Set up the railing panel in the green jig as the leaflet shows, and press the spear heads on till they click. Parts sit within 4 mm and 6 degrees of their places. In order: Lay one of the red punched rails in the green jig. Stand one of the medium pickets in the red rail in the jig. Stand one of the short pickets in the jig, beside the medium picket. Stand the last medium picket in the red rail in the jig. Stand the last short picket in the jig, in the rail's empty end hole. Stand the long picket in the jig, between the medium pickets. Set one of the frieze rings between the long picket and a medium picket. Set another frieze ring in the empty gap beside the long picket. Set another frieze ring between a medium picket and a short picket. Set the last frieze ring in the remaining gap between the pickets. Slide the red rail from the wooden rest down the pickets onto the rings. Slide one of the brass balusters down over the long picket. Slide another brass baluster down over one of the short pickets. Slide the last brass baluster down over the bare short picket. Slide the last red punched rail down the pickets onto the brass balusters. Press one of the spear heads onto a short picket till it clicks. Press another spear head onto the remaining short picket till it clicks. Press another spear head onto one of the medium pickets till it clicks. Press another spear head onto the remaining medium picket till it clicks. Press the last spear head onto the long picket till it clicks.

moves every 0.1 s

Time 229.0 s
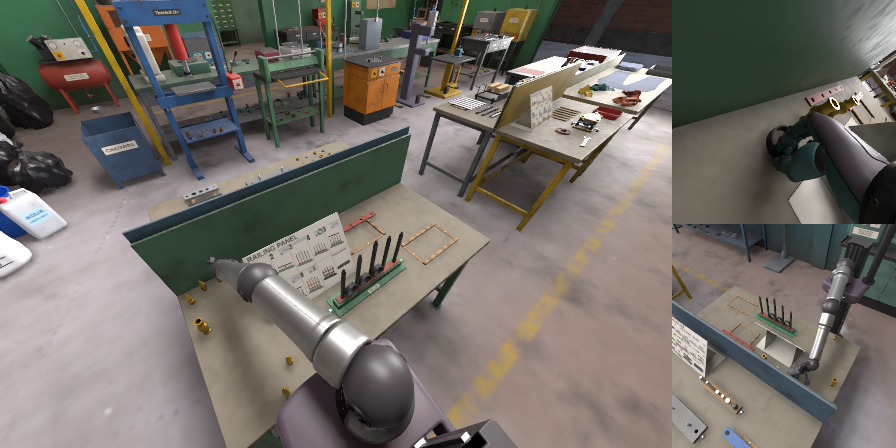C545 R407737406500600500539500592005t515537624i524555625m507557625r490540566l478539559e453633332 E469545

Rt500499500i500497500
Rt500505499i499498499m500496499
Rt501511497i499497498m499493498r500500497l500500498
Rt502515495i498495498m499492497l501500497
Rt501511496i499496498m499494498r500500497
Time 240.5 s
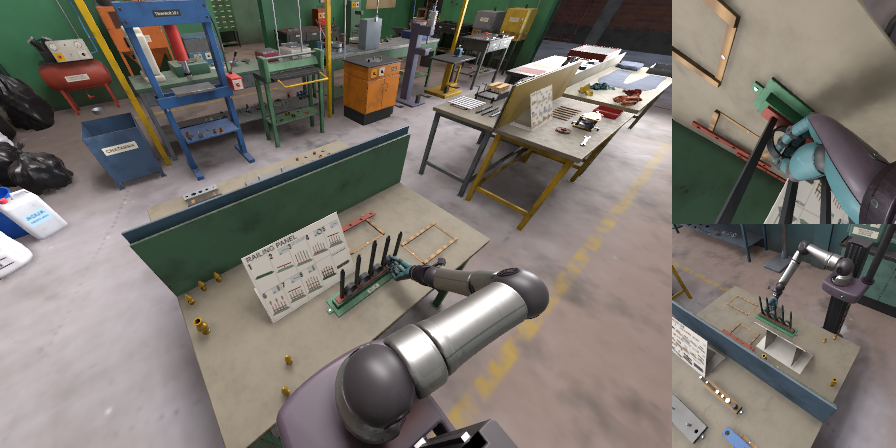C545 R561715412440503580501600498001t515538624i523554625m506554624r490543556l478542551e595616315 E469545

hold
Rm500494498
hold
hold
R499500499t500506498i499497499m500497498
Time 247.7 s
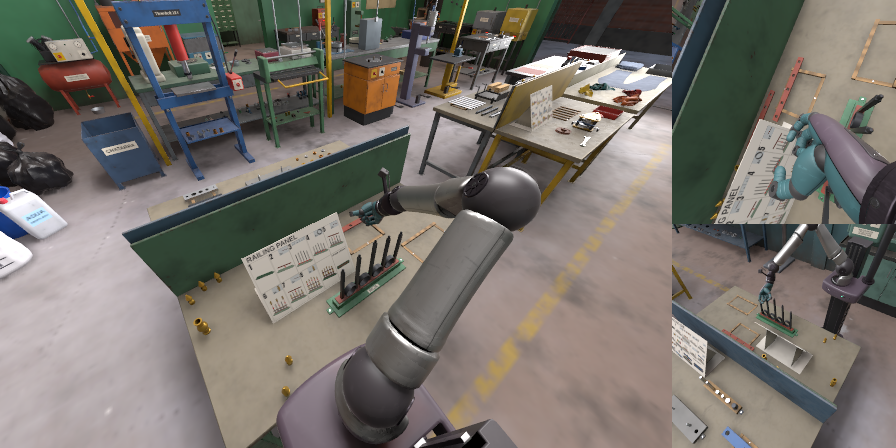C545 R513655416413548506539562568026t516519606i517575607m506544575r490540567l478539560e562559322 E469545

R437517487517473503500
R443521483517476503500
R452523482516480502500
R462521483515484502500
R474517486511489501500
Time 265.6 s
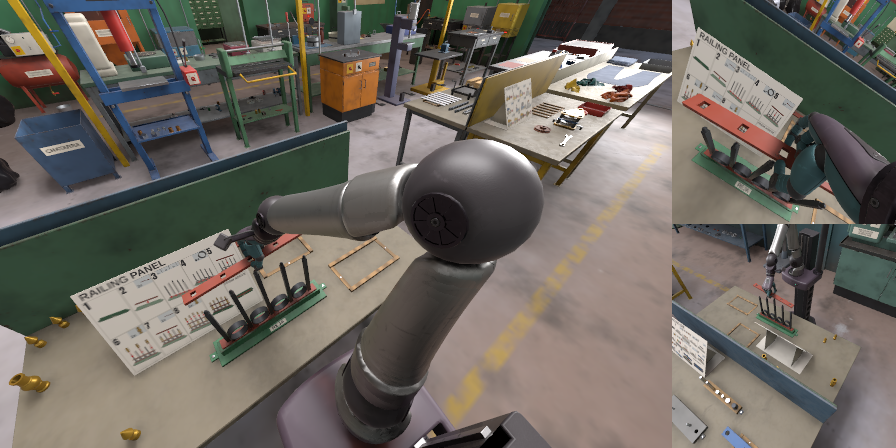C545 R445633347490598483432505573012t519527607i517566608m505540564r490543556l478542551e527532290 E469545

R504516491500500498500
R502511497
R501506499
hold
hold
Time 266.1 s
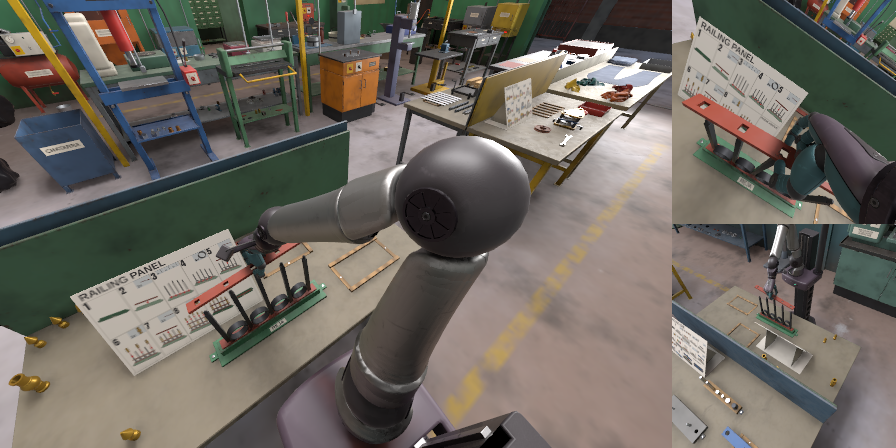C545 R446638346491598483432506573012t519527607i517566608m505540564r490543556l478542551e526532291 E469545

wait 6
R501499500
hold
R501501499
R501502498501500500500
R501504498
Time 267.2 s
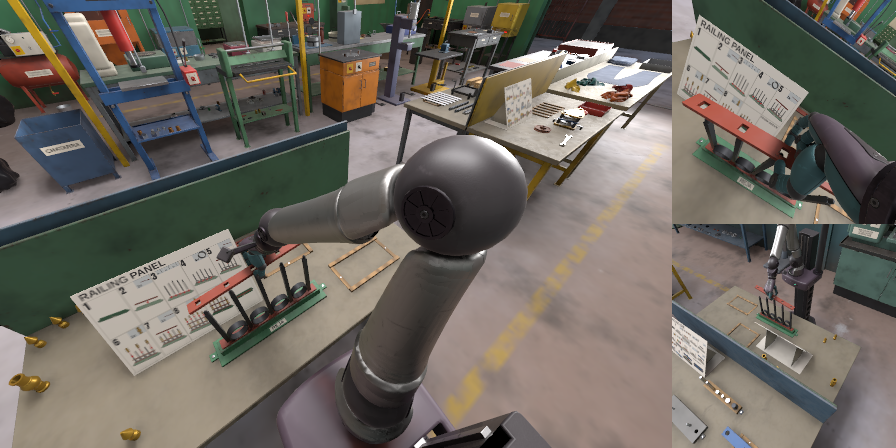C545 R446639345491598484432506573012t519527607i517566608m505540564r490543556l478542551e526533292 E469545

R501504498
R501504500
R500504500
R500504501
R499504500
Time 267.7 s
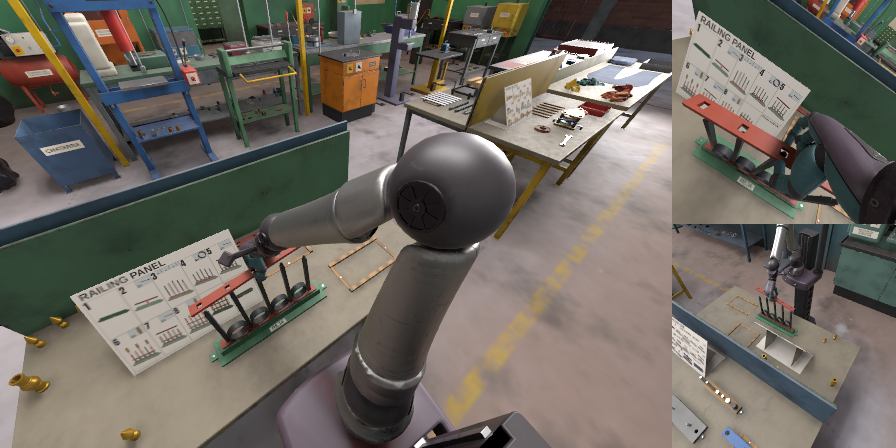C545 R446642346491598484432506574012t519527607i517566608m505540564r490543556l478542551e525533294 E469545

R499505500
R500505500
R500505500
R501505500
R501504499
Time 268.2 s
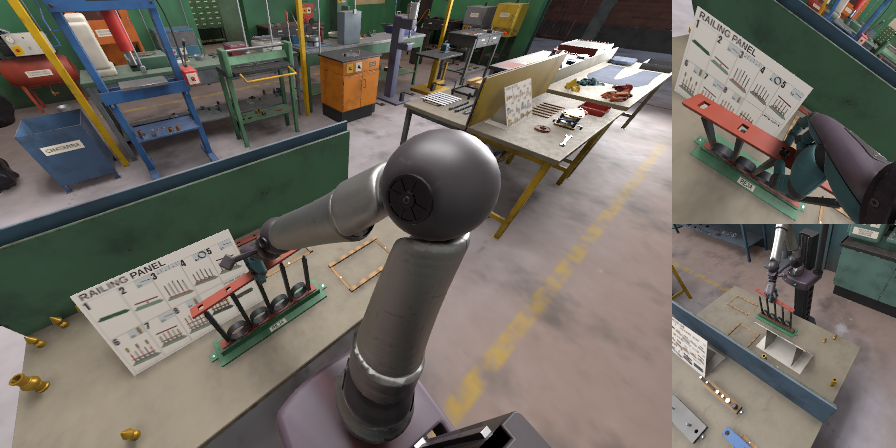C545 R445645346491598484432506573012t519527607i517566608m505540564r490543556l478542551e524533297 E469545

R501502499
R501500499
hold
hold
hold
R501498500
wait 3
R501499499
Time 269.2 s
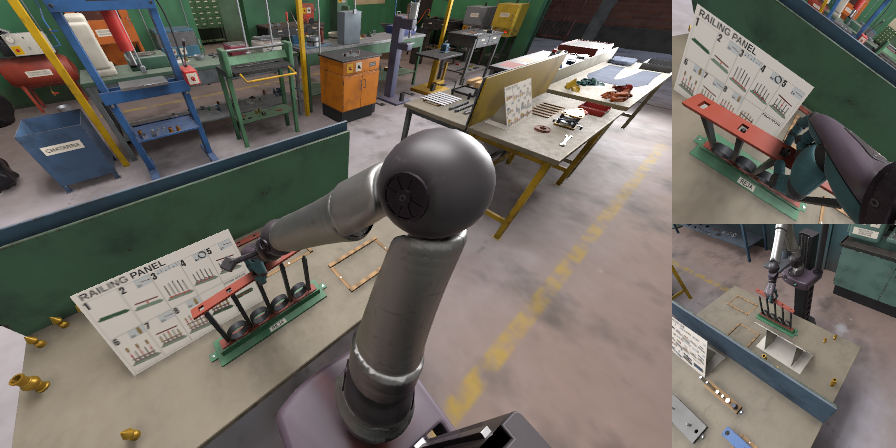C545 R445646346491598484432506573012t519527607i517566608m505540564r490543556l478542551e523534298 E469545

hold
R501501500
R501503500
R501504500
R500504500
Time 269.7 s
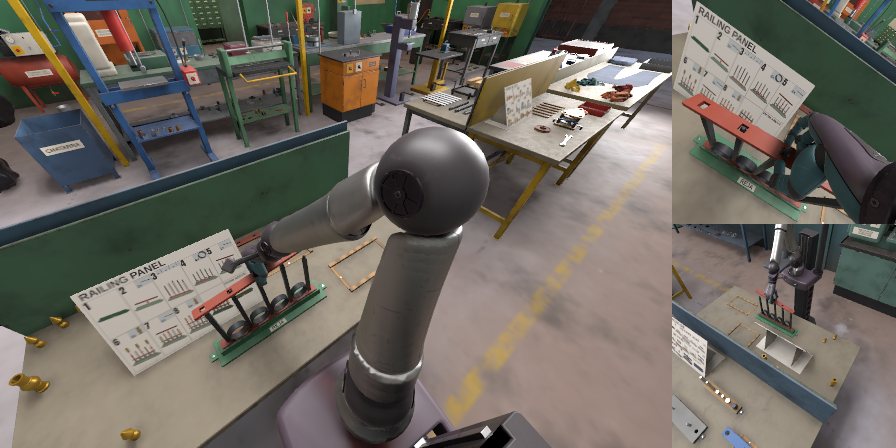C545 R445647346491598484432506573012t519527607i517566608m505540564r490543556l478542551e523534299 E469545

R501504500
R500504499
R501504499
R500504499
R501503500
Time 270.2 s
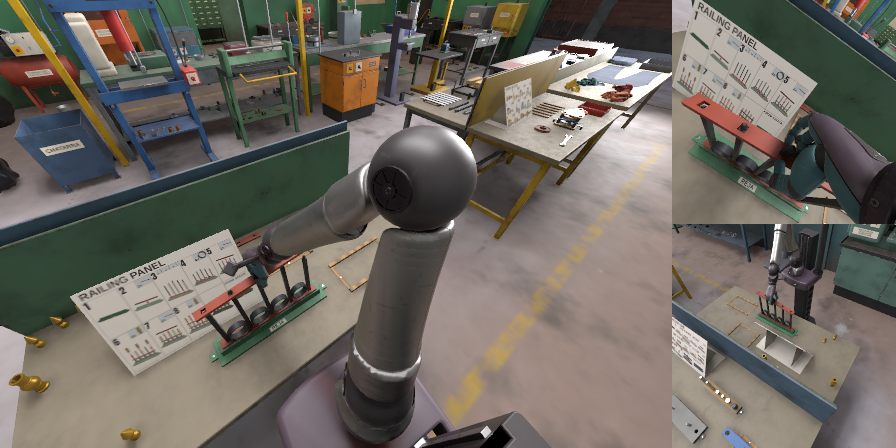C545 R445650346491598484432506574012t519527607i517566608m505540564r490543556l478542551e521534301 E469545

hold
hold
R501498499
hold
hold
hold
R501498500
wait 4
R501499499
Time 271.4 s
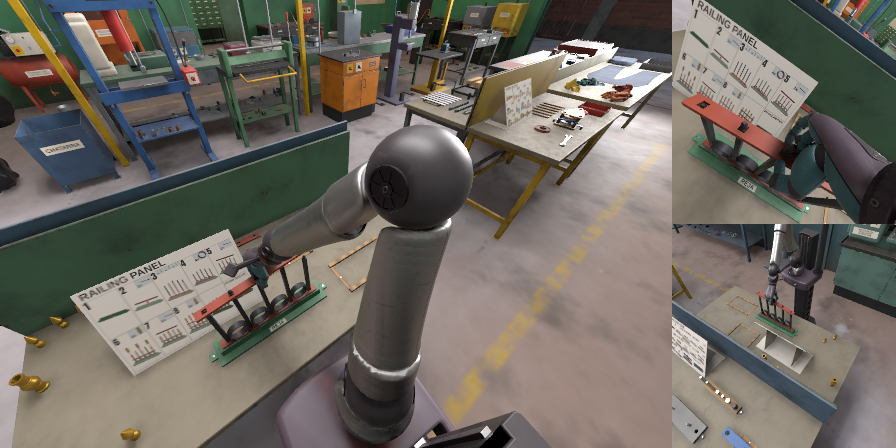C545 R445651346491598484432506573012t519527607i517566608m505540564r490543556l478542551e521535301 E469545

R501500499
R500502499
R500503499
R501504499
R501504499
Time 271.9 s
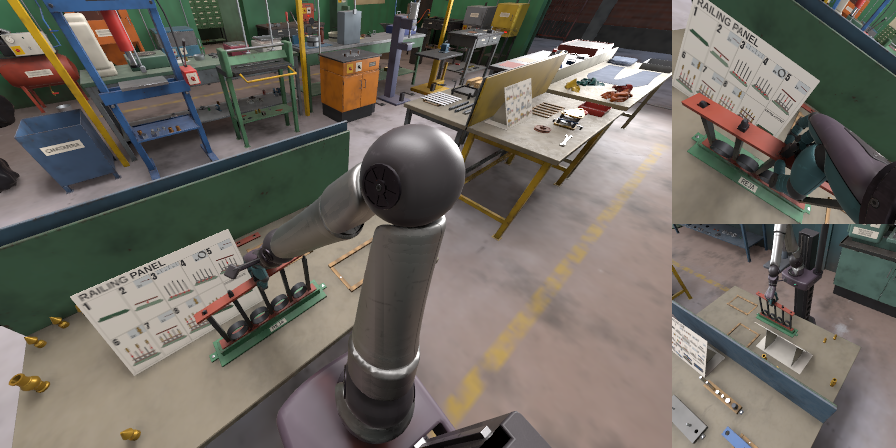C545 R445653346491598484432506573012t519527607i517566608m505540564r490543556l478542551e519535302 E469545

R501503500
R501502500
hold
hold
hold
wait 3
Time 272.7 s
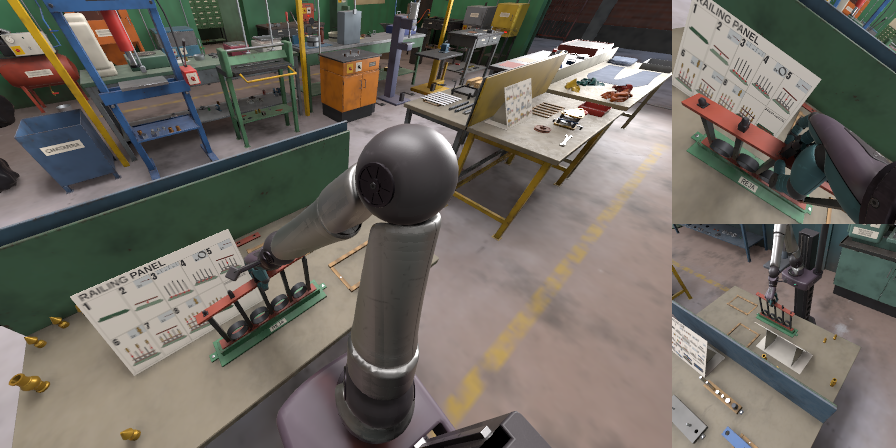C545 R445654346491598484432506573012t519527607i517566608m505540564r490543556l478542551e518535304 E469545

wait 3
R501499499
R501500499
R500502498
R500503498
R500504497
R500505498
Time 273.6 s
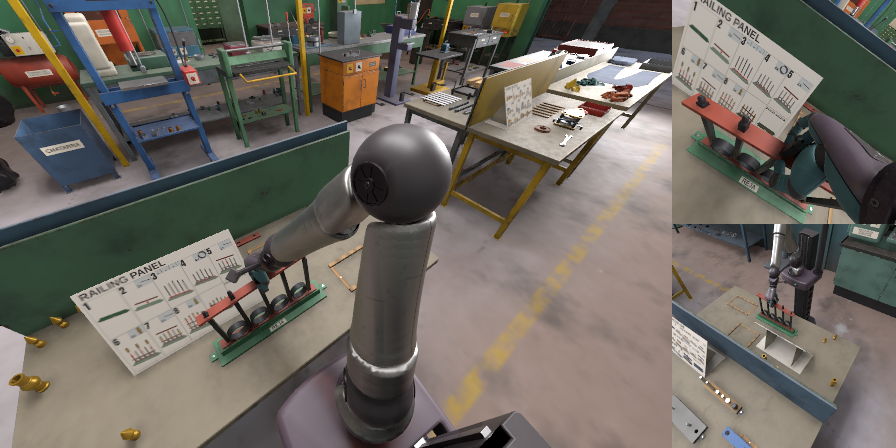C545 R445656345491598484432506573012t519527607i517566608m505540564r490543556l478542551e517535304 E469545

R500505498
R501505499
R501504499
R501504499
hold
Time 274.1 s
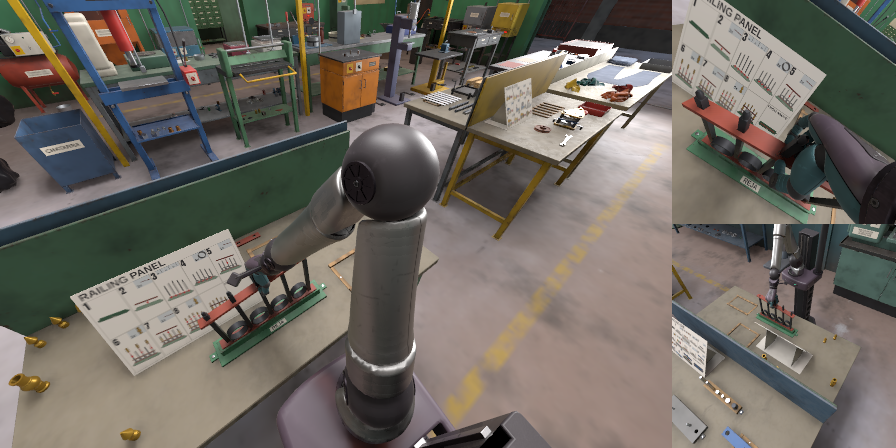C545 R445659345491598484432506573012t519527607i517566608m505540564r490543556l478542551e515536306 E469545

R501501500
hold
hold
R500498499
hold
hold
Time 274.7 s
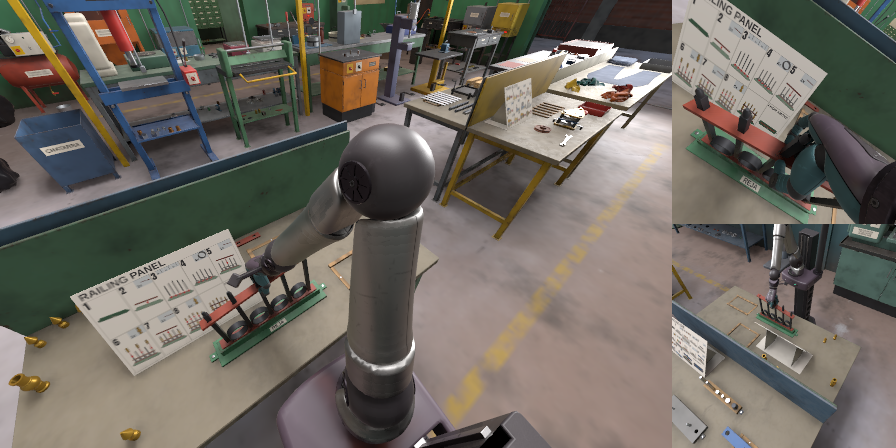C545 R444659345491598484432506573012t519527607i517566608m505540564r490543556l478542551e514536306 E469545

hold
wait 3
Rt498492507i500499500
Rt489487509
Rt488486509
Rt488486506
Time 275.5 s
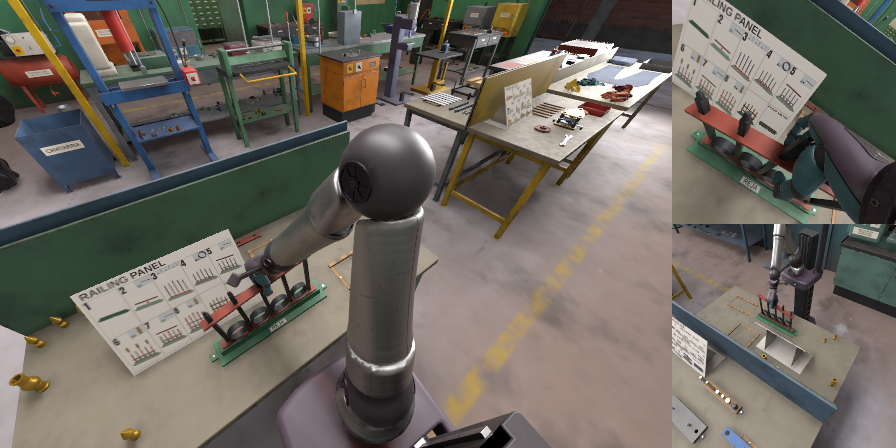C545 R444659345491598484432505574022t510515616i517565608m505540564r490543556l478542551e514536306 E469545

R502502499t498495504
Rt503499503
Rt505501503
Rt503501502
Rt501499501
R501499500t500498500
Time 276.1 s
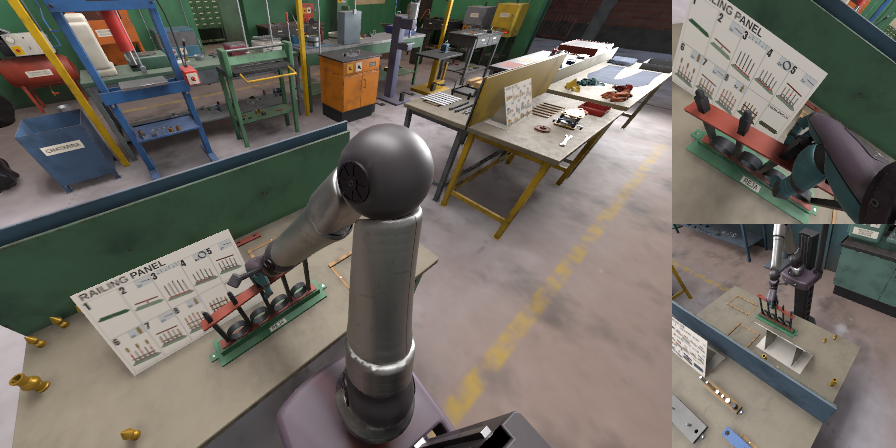C545 R444659345491598484432506573028t511510622i517565608m505540564r490543556l478542551e514536307 E469545

Rt501500500
Rt500501500
hold
Rt502503497i498514499m501504511r500498507l501498506
Rt504505489i498517498
Rt504505487i499512499
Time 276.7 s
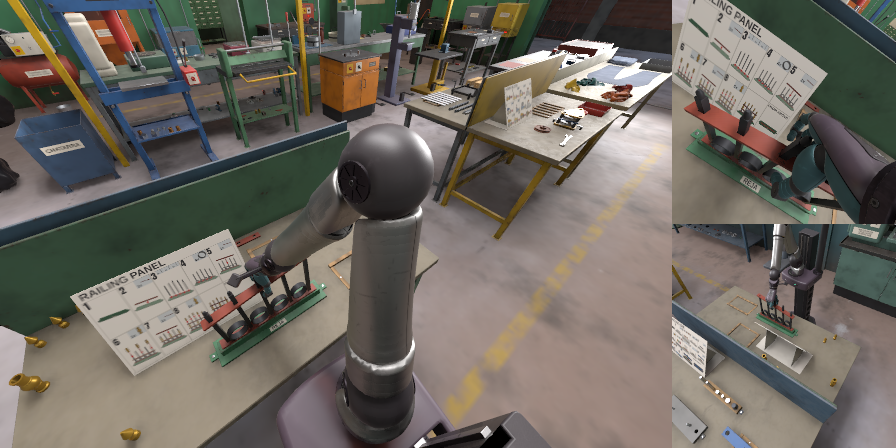C545 R444659345491598484432506573032t514514615i516579607m506543574r490541562l479540556e514536307 E469545

Ri500502500m500501502r500500502
Rt501500495r500500502l500500502
Rr500500502
Rt500500499i500499500r500500502
Rl500499501
Rr500499501
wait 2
R501495499
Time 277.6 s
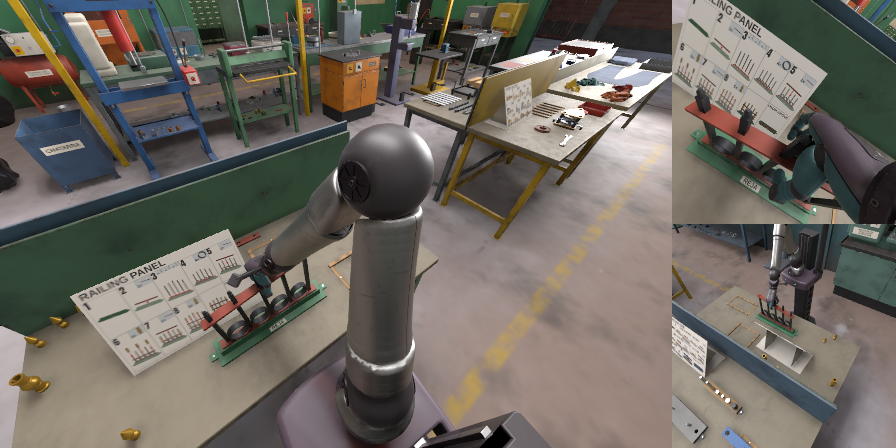C545 R444659345491598484432506574031t516516607i516578608m506544574r490540566l478539559e514536307 E469545

R501490499
R501480499
R501471499
R501461499
R502456499
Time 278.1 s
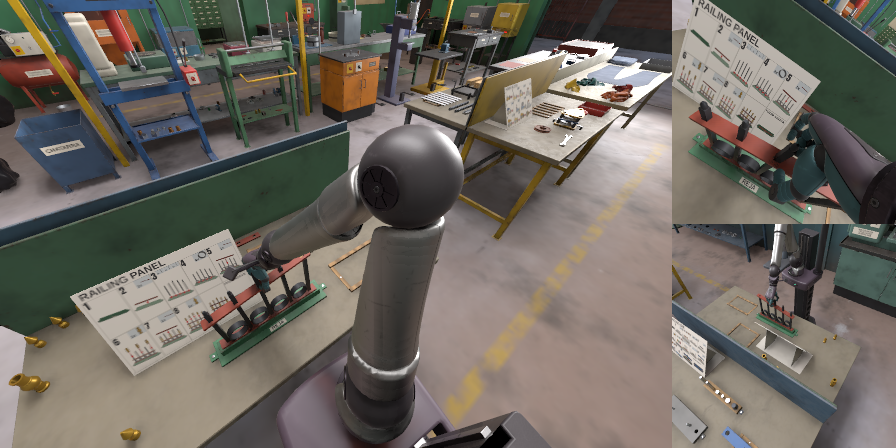C545 R444651345491598484433505574031t516516607i516578608m506544574r490540566l478539559e520534301 E469545

R501456499
R501461499
R501471499
R501480500
R501489500
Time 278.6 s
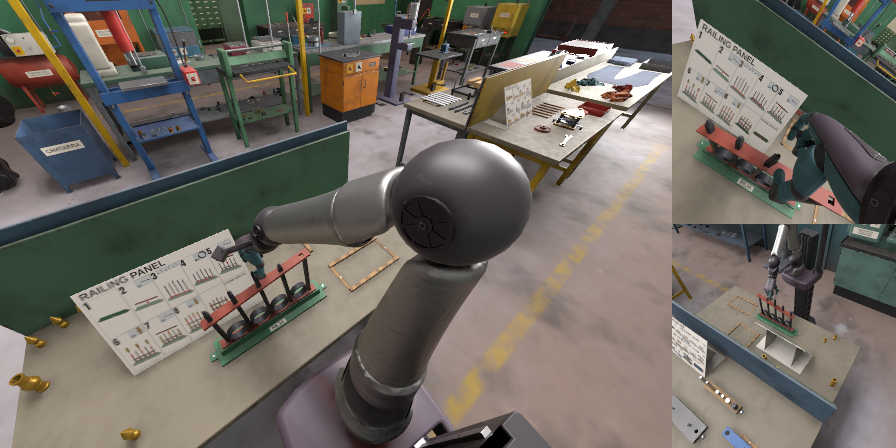C545 R445635345491598484433505574031t516515607i516578608m506544574r490540566l478539559e525532289 E469545

hold
hold
hold
hold
hold
R501500500
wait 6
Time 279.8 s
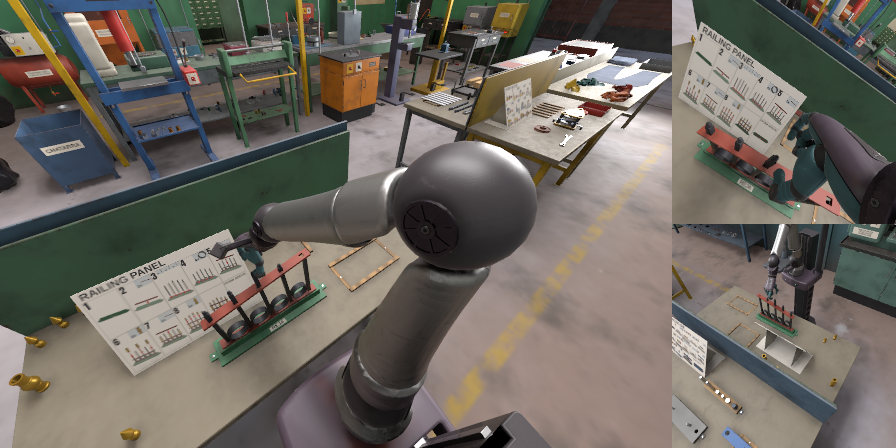C545 R444634345491598484432506573031t516515607i516578608m506544574r490540566l478539559e525532288 E469545

R504499502498500500500t501504499i501495500e507502508
R507497506494500501500e514504516
R514493515488500503500i501495500
R520489523483499505500t500504500i500495500
R529486533477499509500i500495500
